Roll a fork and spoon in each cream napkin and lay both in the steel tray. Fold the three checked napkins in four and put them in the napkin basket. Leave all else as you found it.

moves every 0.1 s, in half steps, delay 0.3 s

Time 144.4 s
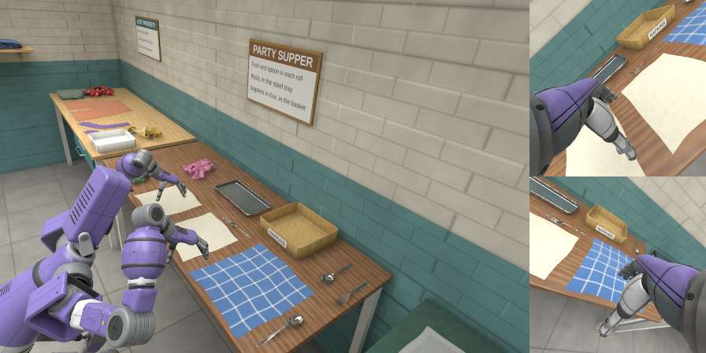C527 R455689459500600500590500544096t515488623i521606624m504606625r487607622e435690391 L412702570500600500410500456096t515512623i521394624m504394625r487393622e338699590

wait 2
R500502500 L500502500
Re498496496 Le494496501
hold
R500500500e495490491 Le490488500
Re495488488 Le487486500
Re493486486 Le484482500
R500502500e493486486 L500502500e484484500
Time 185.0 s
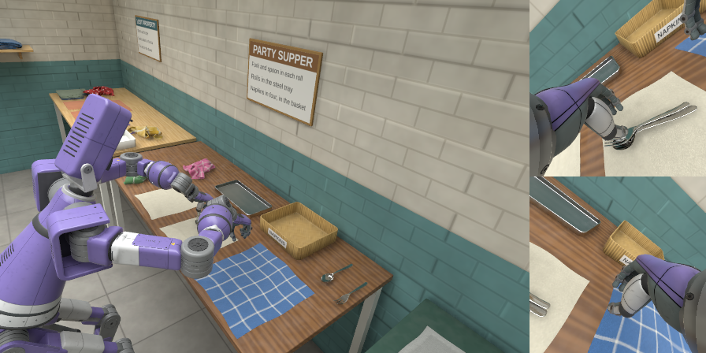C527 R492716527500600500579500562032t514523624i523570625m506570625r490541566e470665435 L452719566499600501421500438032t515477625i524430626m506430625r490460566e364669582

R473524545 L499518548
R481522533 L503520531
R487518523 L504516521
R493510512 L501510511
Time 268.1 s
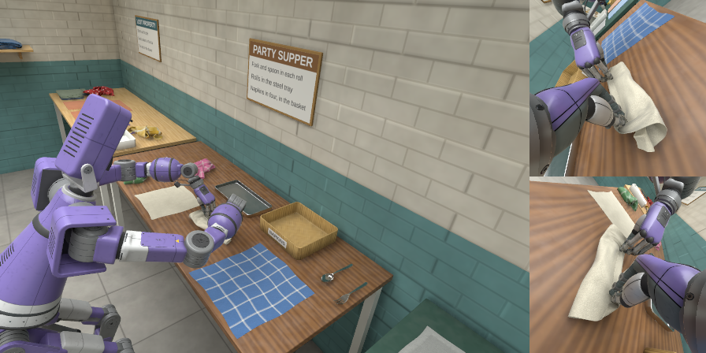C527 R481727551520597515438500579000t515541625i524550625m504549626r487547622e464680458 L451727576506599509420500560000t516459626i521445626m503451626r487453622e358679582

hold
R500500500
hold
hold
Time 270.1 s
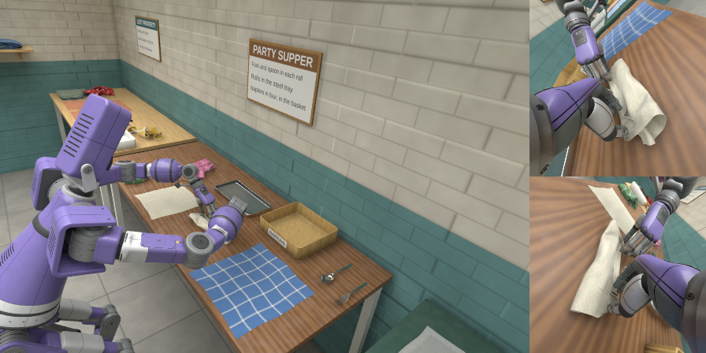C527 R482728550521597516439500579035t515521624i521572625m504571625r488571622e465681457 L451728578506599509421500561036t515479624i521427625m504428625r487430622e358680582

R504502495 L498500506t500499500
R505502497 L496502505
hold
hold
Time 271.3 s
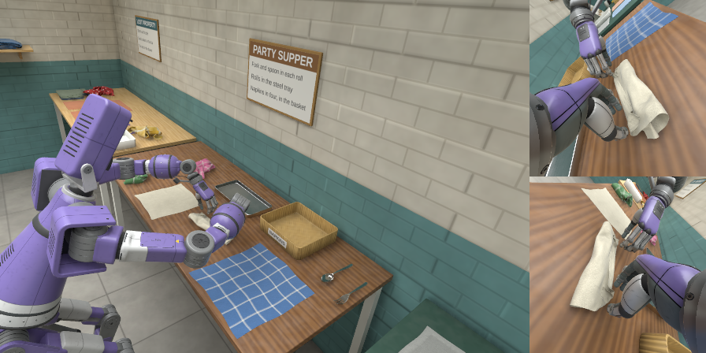C527 R485721548517598512445500583036t515521624i521572626m504572625r487573622e466677456 L449721581505600507417500555036t515478624i521428626m504428625r487427622e356676584

R505484491498532509500 L491486508497466500500
R506486489498532509500 L490488510497466500500
R504488488498532509500 L488488508497466500500
R504490485499534507500 L486490507497466500500
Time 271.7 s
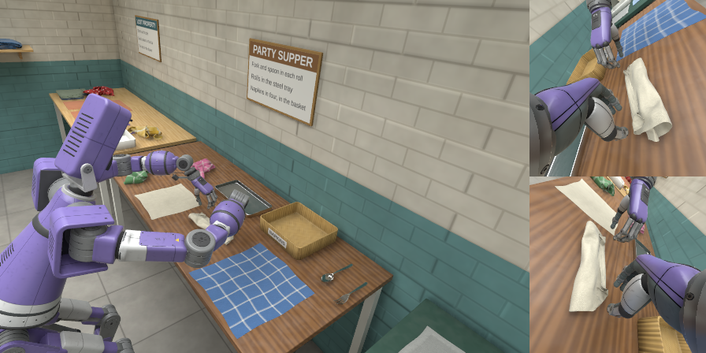C527 R486717546514599507465498594036t515521624i521572626m504572625r487573622e467674452 L448717582503600506406501535036t515478624i521428626m504428625r487427622e351673586

R503490487499534507500 L488490505497466500500
R503490484499534507500 L486492507494464501500
R501492483500532510500 L485494506494466501500e481490505
R501494480500534510500 L479496506497464500500e479486506
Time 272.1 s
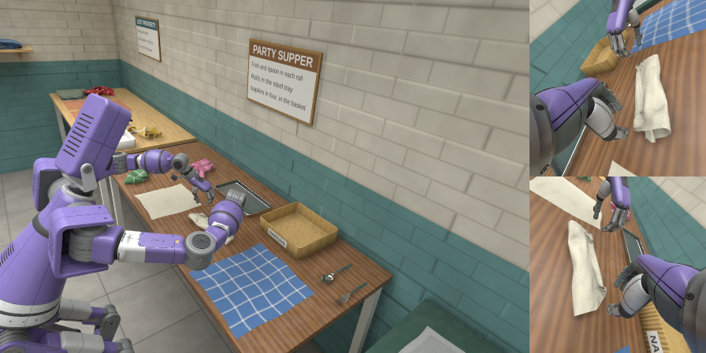C527 R487715543510599503489498599036t515521624i521572626m504572625r487573622e468673447 L445714584502600505401501510036t515478624i521428626m504428625r487427622e346672587

R500496482498532509500e505488478 L479496504497466500500e479494504
R500498482498530506500 L479498504496468502500e485496503
R498498483499526504500 L482498503497474500500e489498501
R497500485499520504500 L486500501499480502500
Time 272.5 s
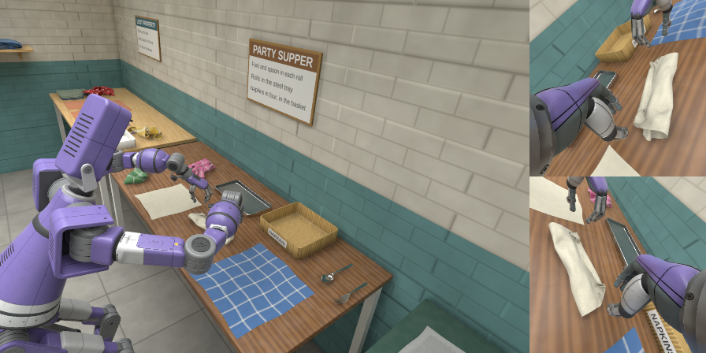C527 R487713539504600501512498599036t515521624i521572626m504572625r487573622e469671442 L441713585501600502401501485036t515478624i521428626m504428625r487427622e342670588

R498498490499514504500 L492498501499486502500
L494500501500492500500
hold
hold
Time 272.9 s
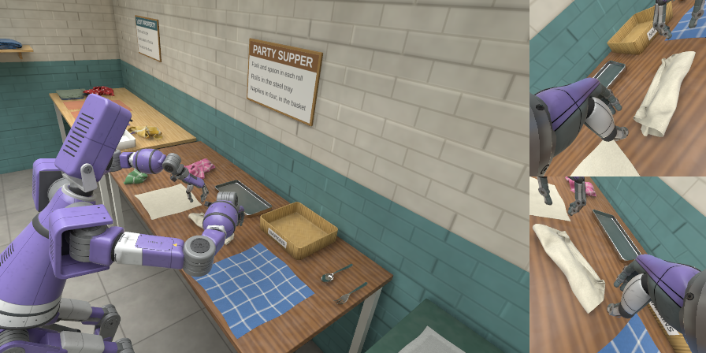C527 R486713536500600500528500596036t515521624i521572626m504572625r487573622e470670439 L438713585500600500405500470036t515478624i521428626m504428625r487427622e340670588

hold
R493500505502502501500t500495500i500505499m500506500r500505500 L506502489497498500500t500506500i500495500m500495500r500494500
R485500509502504501500t500489500i500511499m500511500r500511500 L512502479497494500500t500511500i500489500m500489500r500489500
R477502512502506501500t500487500i500513500m500513500r500513500 L517502470498490499500t500511500i500490500m500490500r500490500
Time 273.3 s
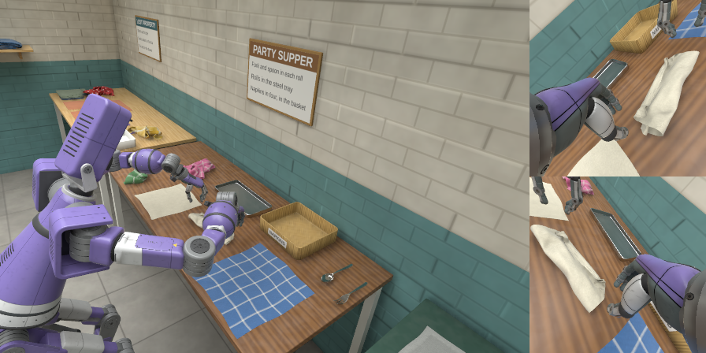C527 R486713536500600500528500596036t515521624i521572626m504572625r487573622e470670439 L438713585500600501405501468036t515478624i521428626m504428625r487427622e340670588

R473504514500506503500 L519504461498486499500
R470508517502508504500 L521506458497486497500
R470510517503508503500 L521508458497484497500
R472512516503508503500 L519512461497484497500
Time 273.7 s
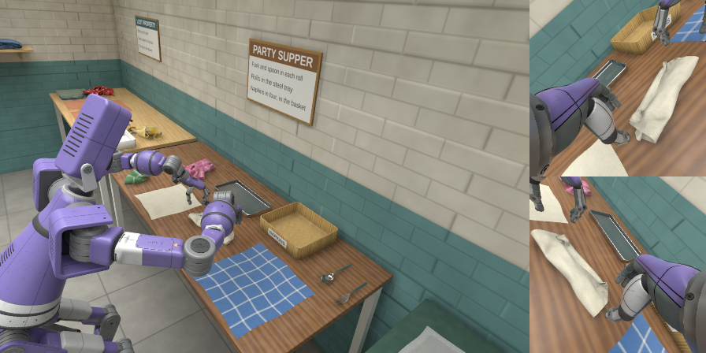C527 R482713539499600501532499595062t515509624i521585625m504586625r487586622e470671440 L441714579501600499407501462058t515490625i521417626m504417625r487416622e344671587

R476514514502508504500 L518514463497484497500
R476516514502508504500 L517516467497484497500e528508492
R479516514503508503500 L514516470497484497500e525508492
R481520510503510503500 L512518473497484497500e522512492
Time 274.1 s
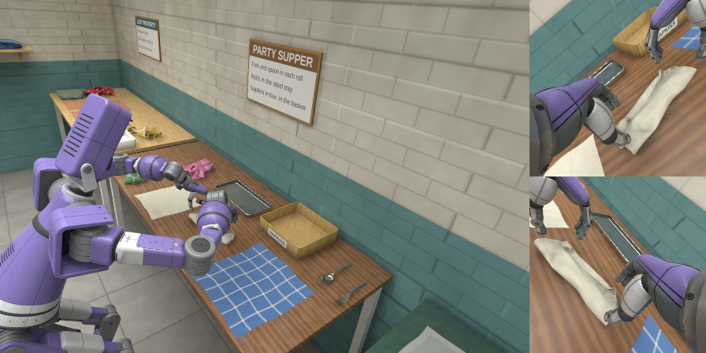C527 R476716542496600503538499593064t515507624i521586625m504587625r487587622e469673443 L445716571503600497413501452059t515490624i521417626m504416625r487416622e350674586

R484526510502510504500 L509526476496484499500e520516491
R487534510500506503500 L508534481497488497500
R489540507500506503500 L506540487497490497500
R495540503 L504540493
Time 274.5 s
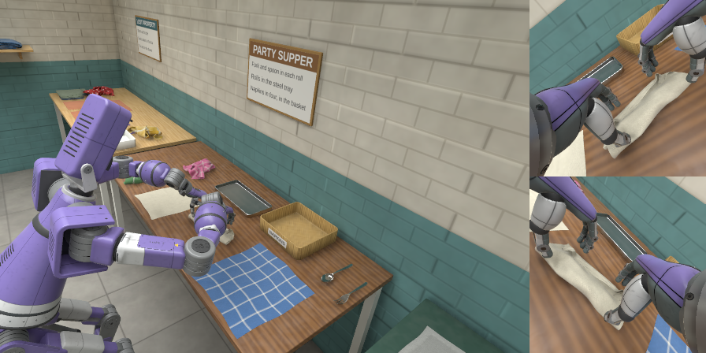C527 R472720544494600505544498590064t515507624i521586625m504587625r487587622e468676445 L448720565505600495419501442059t515490624i521417626m504416625r487416622e355677584

R499534502 L501536498
R500526500e498506499 L500526500
R500518500 L500518500
R501508498 L500510500
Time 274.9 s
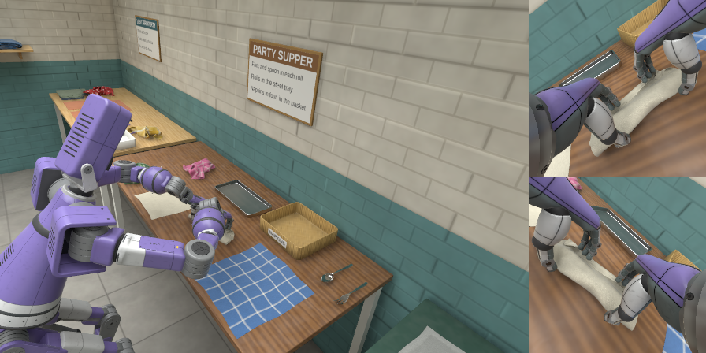C527 R471728546493600505546499589064t515507624i521586625m504587625r487587622e467680446 L449728563506600494421501438059t515490624i521417626m504416625r487416622e356681582

hold
R500500500
hold
hold
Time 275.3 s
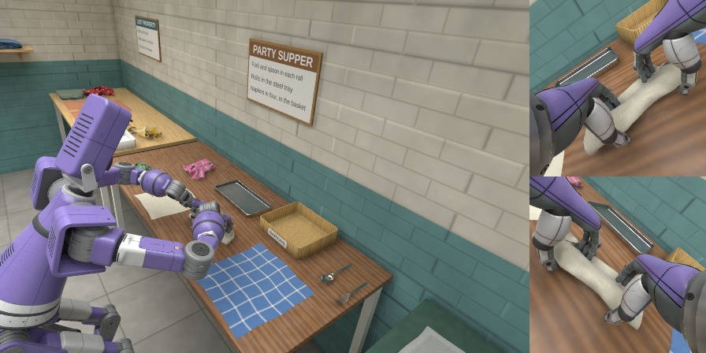C527 R471730545493600505546498589064t515507624i521586625m504587625r487587622e467680446 L449731563506600494421501438059t515490624i521417626m504416625r487416622e356682582

R502500501t500495500i500505500m500504500r500504500 L502498501t500504500i500495500m500495500r500495500
R502500504t500490500i500510500m500510500r500510500 L505498504t500510500i500490500m500490500r500490500
R503500505t500485500i500515500m500515501r500512500 L506500505t500514500i500486500m500485500r500486500
R502500507t500486499m500515501r500512500 L505500504t500516499i500485499m500484500r500485500
R502500507i500507499m500509500r500508500 L505500504r500489500
R503500505i500503499r500506500 L505498504i500495499
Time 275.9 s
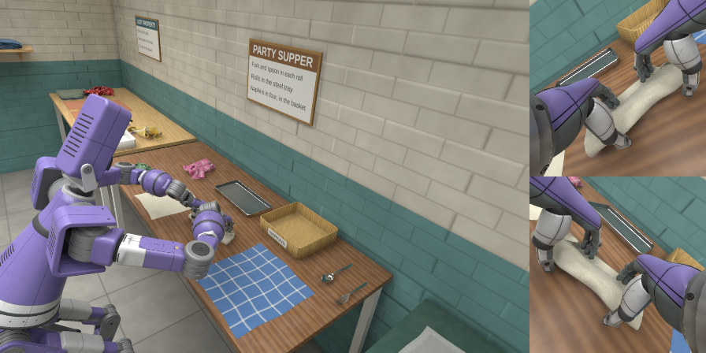C527 R471730546493600505546498589086t515497625i521598626m504597625r487597622e467680446 L449730564506600494421501438079t515500625i521406626m504406625r487406622e356682582

R503500505 L505500504
R503500505 L505500504501498498500
R503498505 L505500504
R503498505 L505500504
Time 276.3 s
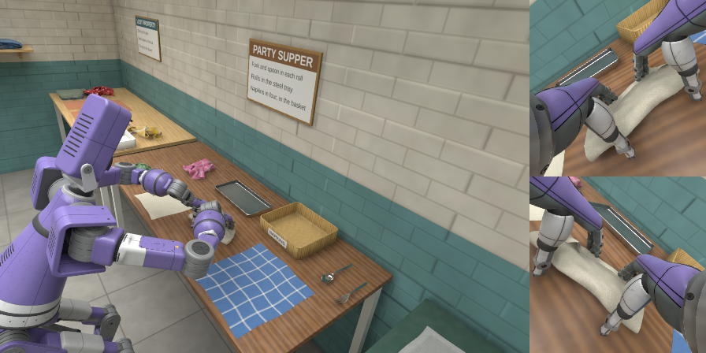C527 R472730547493600505546499589096t515489623i521605624m503606626r487606622e467680448 L450730565506600494421501438096t515511623i521396625m504396625r487395622e357682582

R503500505 L506500505
R503502505 L506500505
R503500505 L505498504
R502500507503500500500 L505498504
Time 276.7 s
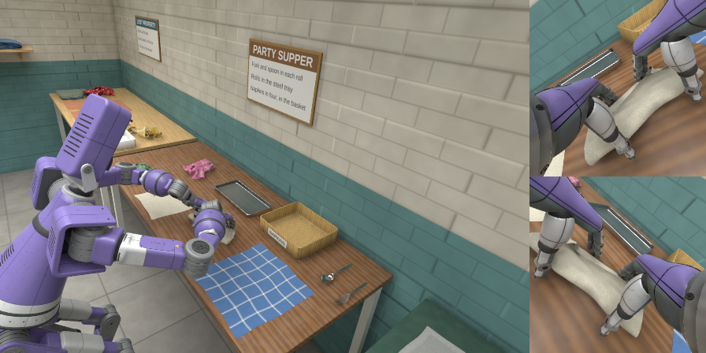C527 R472730548493600505546498589096t515489623i521605624m503606625r487606622e467680449 L451730566507600494422502438096t515511623i521396625m504395625r487395622e358682581

hold
R500500500500500500500
hold
R500500500
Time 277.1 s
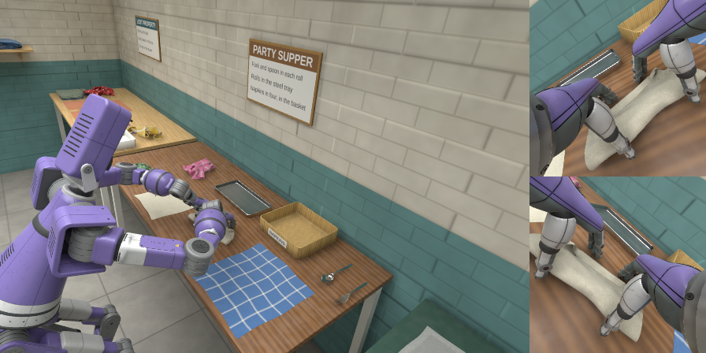C527 R473730550493600507546497589096t515489623i521605624m503606625r487606622e466680449 L452730567507600494422502438096t515511623i521396625m504395625r487395622e358682581

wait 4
R500494497t500507501i500497501m501497500r500496500 L499494502t500494501i500507501m500504500r500503500
R500490497t500513501i500491501m501491500r500491500 L497488500t500488501i500512501m500510500r500508500
R500488497t500514501i500488501m500488500r500489500 L497486497t500487500i500513500m500512500r500511500
R498490496t500512500i500489500m500488500r500489500 L495490496t500489500i500511500m500512500r500511500
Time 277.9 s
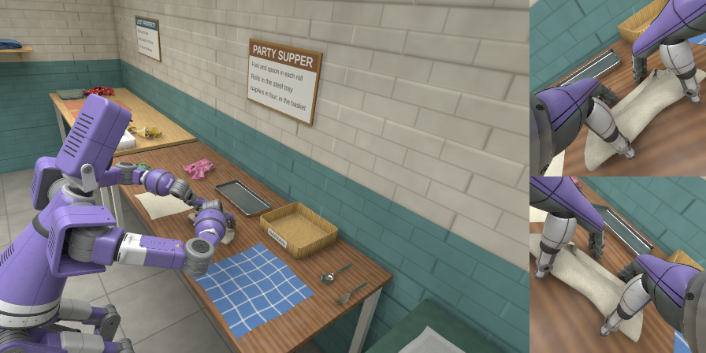C527 R473730550493600506546498589096t515489623i521605624m504606625r487606622e466680449 L452730567507600494422502438096t515510624i521396625m504396625r487395622e358682581

R497492495t500504500i500490500m500488500r500489500 L495492496t500489500i500510500m500512500r500511500
R496496492t500505500i500497500m500495500r500491500 L494494495t500494500i500505500m500505500r500510500
R496500489i500497500m500495500r500496500 L491496492t500495500i500503500m500505500r500504500
R495500488t500501500i500501500m500499500r500496500 L489498491t500497500m500501500r500506500
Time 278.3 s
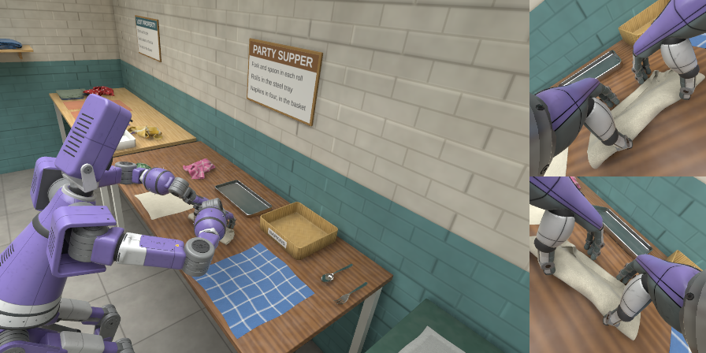C527 R473728549493600506546498589071t515505625i521591626m504592625r487592622e467679448 L451728566507600494422502438068t515495624i521413625m504410625r487408622e358681582

R493500489t500505500i500497500m500498500r500496500 L491500492t501490500i500506500m500503500r500506500e497492503
R495500491t500501500i500499500m500498500r500499500 L492500494t500499500i500501500m500501500r500503500e497492503
R495502493t500502500r500499500 L494500495t500502500i500499500m500501500r500498500
R497502495t501509499i500495499m500496499r500497500 L494504495m500501500
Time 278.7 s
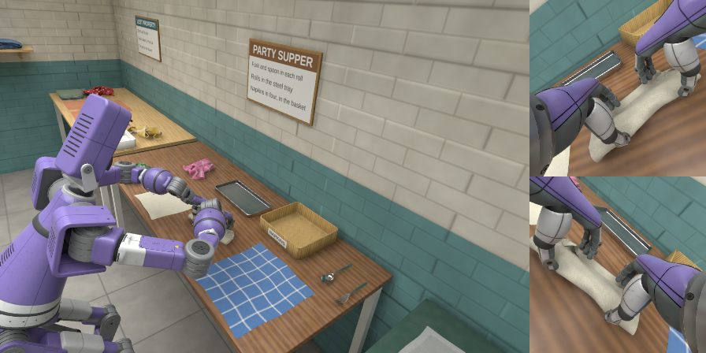C527 R472727547493600506546498589064t515508625i521588626m504586625r487585622e467679446 L449727565507600494422502437056t515488624i521418626m504416625r487417622e357681582

R498504496t500500499i500501500m500499500r500500499 L495506496
R498506499t500497500i500499500m500501500r500502500 L497508497t500501500
R498508499 L498508499
R498508499i500499500 L500510500
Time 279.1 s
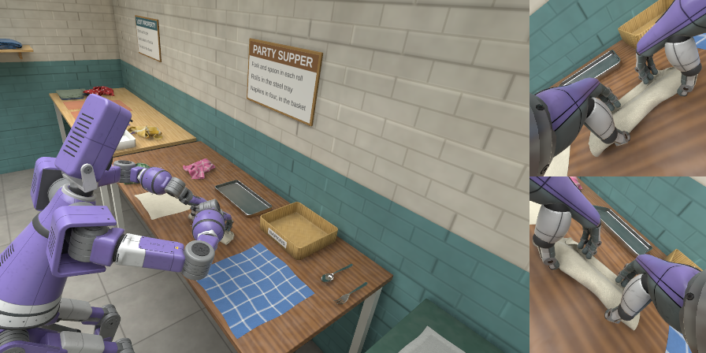C527 R471728545493600506546498589053t515515624i521583625m504583625r487582622e467680445 L448727563507600494422502438055t515488625i521418626m504417625r487417622e356681582

R500508500t500499500 L502510501
R500510500 L500510500
L500508500
hold
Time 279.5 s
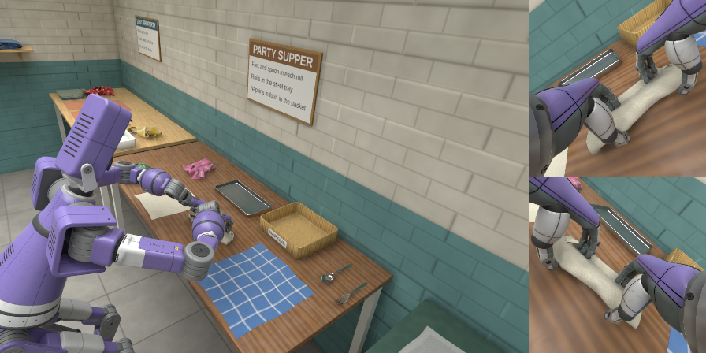C527 R471729545493600506546498589060t515510624i521584626m504584625r487584622e467681445 L448729563507600494422502437055t515488625i521418626m504418625r487417622e356682582

L500500500
hold
hold
hold
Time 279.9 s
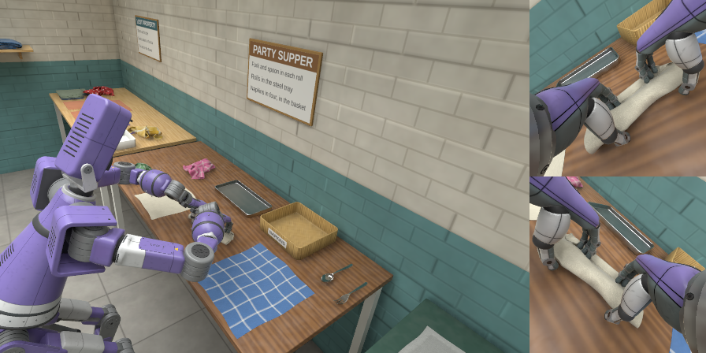C527 R471730545493600506546498589060t515509624i521584626m504584625r487584622e467681445 L448730563507600494422502438055t515488625i521418626m504418625r487417622e356682582

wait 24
Rt500502500i500499500m500498500r500498500 Lt500498500i500502500m500502500r500502500
R500500500501500498500t500505500i500496500m500495500r500495500 L500500500501500498500t500495500i500505500m500505500r500505500
Rt500505500i500496500 Lm500505500
R500500500501500498500t500505500i500495500m500495500r500495500 L498500499501502498500t500496500i500505500m500505500r500505500
R500498500503500500500t500504500i500495500m500495500r500495500 L498500499503502497500t500496500i500505500m500505500r500506500
R500500500503500500500t500504500i500495500m500495500r500494500 Lt500496500i500506500m500505500r500506499
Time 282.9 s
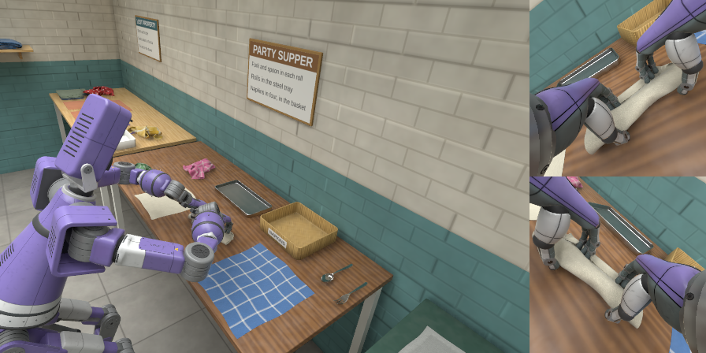C527 R471730545494600507546497589053t515513624i521581626m504580625r487580622e467681445 L448730563508600495422503438048t515485625i521422626m504422625r487421622e355682582

R500500500503500500500t500504500i500494500m500495500r500494500 Lt500496500i500506500m500505500r500506499
R500500500503500497500t500504500i500494500m500495500r500494500 L500500500501500498500t500495500i500506500m500505500r500506500
Rt500504500i500494500m500495500r500494500 L500500500503500497500t500495500i500506500m500505500
R502500501501500498500t500504500i500494500m500495500r500494500 Lt500495500i500506500m500505500r500505500
